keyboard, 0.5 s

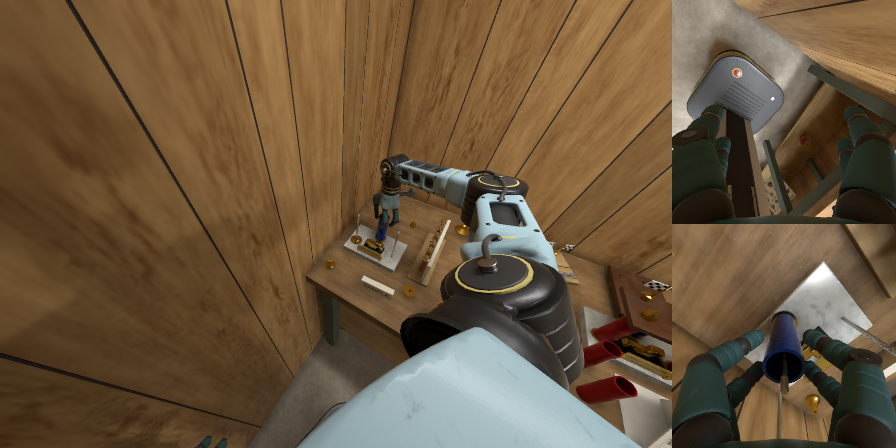R 177 575 596, 0 100 0, 20 0 -98, 36, tips 19 -27 131, 19 26 131, -19 26 131, -19 -26 131. L -254 666 -57, 21 92 33, 4 -34 94, 112, tips 19 66 131, 19 -66 131, -19 -66 131, -19 66 131. Base. Head -42 45. Camera 1458, 0 71 71, 100 0 0

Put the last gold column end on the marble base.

R> a1 r64 s1 e2 x1
